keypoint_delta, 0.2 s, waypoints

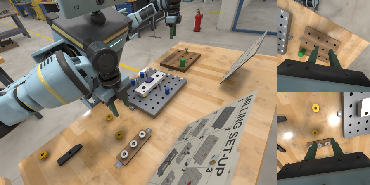R -120 366 345, 1 100 1, 65 -2 76, 46. L 170 341 905, -1 100 1, 49 0 87, 34. Base. Camera 508, -10 65 75, 99 15 0

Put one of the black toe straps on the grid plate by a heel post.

R457500473486499515516500477 L500500500 B500500500
